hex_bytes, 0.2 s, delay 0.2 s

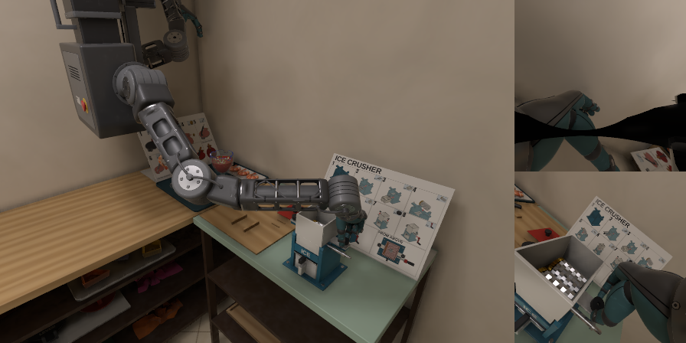R 251 532 691, 0 100 0, 61 0 79, 13, tips 14 27 125, 15 67 125, 7 44 70, -10 41 62. L -339 8 1668, 0 100 0, -77 0 -63, 96, tips 15 12 123, 21 -106 124, 4 -106 125, -13 -107 122. Base. Camera 1551, 0 42 91, 100 0 0

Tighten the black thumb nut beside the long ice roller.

800800800800800800EAD78D85380487C7B4803800800800800800800800800800800800800000800800800800800800800800800800800800800800800
